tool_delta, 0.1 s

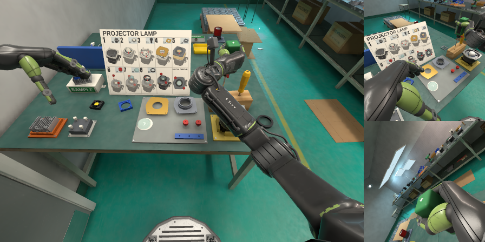R 178 276 578, 8 -1 100, 100 1 -8, 10, tips 15 30 123, 22 59 125, 4 52 125, -12 56 121, -28 73 109. L -297 266 336, 54 82 -21, -35 -1 -94, 96, tips 15 12 123, 21 -106 124, 4 -106 125, -13 -107 122, -28 -104 102. Base. Head -1 51. Camera 553, 0 78 63, 100 0 0

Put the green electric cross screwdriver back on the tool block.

R486501500500500500490t501526491i499487495m500497499r500496499l501499500 L501500500 B500500500
